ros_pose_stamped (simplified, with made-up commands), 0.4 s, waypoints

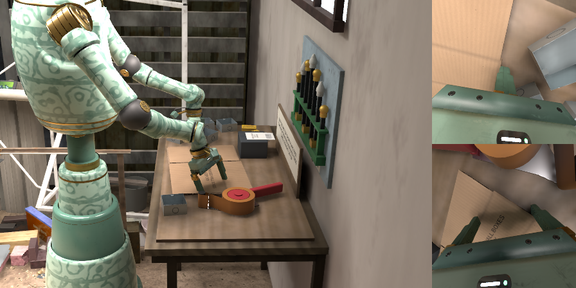R 466 -166 840, 34 -5 -94, -69 -69 -21, 110. L 429 255 825, 1 -10 -99, -3 99 -10, 0. Base. Camera 269 -1847 1693, 11 92 -38, 99 -11 2
right_pose: {position: {x: 0.4665, y: -0.1655, z: 0.8395}, orientation: {x: -0.904, y: 0.390, z: -0.168, w: 0.045}}
right_gripper: {position: 0.1100}
left_pose: {position: {x: 0.4286, y: 0.2548, z: 0.8249}, orientation: {x: -0.013, y: 0.999, z: -0.051, w: 0.002}}
left_gripper: {position: 0.0000}
base: {forward: 0.0000, left: 0.0000, turn_left: 0.000}

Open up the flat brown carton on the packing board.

right_pose: {position: {x: 0.4666, y: -0.1534, z: 0.8489}, orientation: {x: -0.904, y: 0.390, z: -0.170, w: 0.047}}
left_pose: {position: {x: 0.4291, y: 0.2512, z: 0.8225}, orientation: {x: -0.013, y: 0.998, z: -0.058, w: 0.003}}
base: {forward: 0.0000, left: -0.0001, turn_left: -0.001}
